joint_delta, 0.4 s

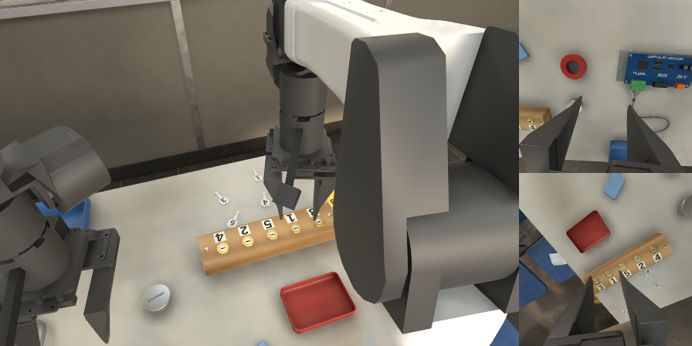R joints -3 19 79 85 90 14, 363 -307 139, -5 0 -100, 29 96 -2, 44. L joints 51 28 73 79 90 48, 268 -5 107, 0 -1 -100, 5 100 -1, 75. Camera 84 -195 492, 72 -15 -68, -22 -97 -2

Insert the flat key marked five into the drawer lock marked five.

R569634376476510698488
